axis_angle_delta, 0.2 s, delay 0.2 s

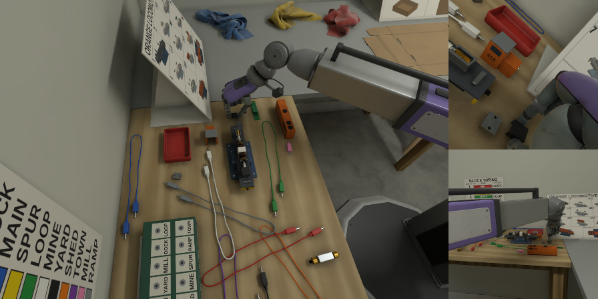R 691 -406 14, 0 0 -100, 100 -1 0, 3, tips 14 31 120, 16 65 123, 7 32 70, -8 28 65, -17 31 57. Base. Camera 804 128 625, -8 -55 -83, -99 14 0

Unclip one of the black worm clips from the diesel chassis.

position: -0.1 0.0 4.2; rotation: -0.25 -0.96 0.07 0.1; gripper: 1.2; thumb: 0.1 -0.6 0.2; index: -0.1 0.5 0.0; middle: 0.0 0.2 1.3; ring: -0.1 0.2 1.1; little: -0.1 0.0 1.2
